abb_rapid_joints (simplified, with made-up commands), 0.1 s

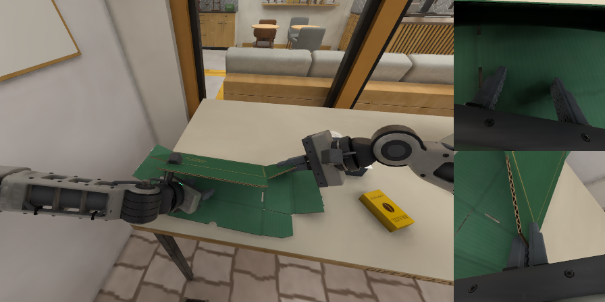R joints 56 63 -63 120 91 -46 -86, 425 -111 120, 28 71 -64, 60 39 70, 2. L joints 69 53 -106 131 8 -56 80, 414 111 18, 67 -32 -66, -43 -90 0, 61. Torso joints 346. Base. Head 5 43. Camera 121 6 444, 73 6 -68, 9 -100 0
T_ROB_R: MoveAbsJ [55.5,62.6,-63.2,120.4,90.5,-45.9,-86.5], v10, fine, tool0;
T_ROB_R: g_MoveTo 2.2;
T_ROB_L: MoveAbsJ [68.5,53.5,-105.9,130.6,7.9,-55.8,80.1], v10, fine, tool0;
T_ROB_L: g_MoveTo 61.1;
Set_torso [345.5];
Set_base [0.0,0.0,0.0];
Set_head [5.0,42.9];

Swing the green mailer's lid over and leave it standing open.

T_ROB_R: MoveAbsJ [56.1,61.8,-64.9,122.3,83.9,-47.2,-86.7], v100, fine, tool0;
T_ROB_R: g_MoveTo 0.0;
T_ROB_L: MoveAbsJ [68.5,52.9,-106.3,129.3,9.3,-55.3,79.8], v80, fine, tool0;
Set_head [4.9,42.9];
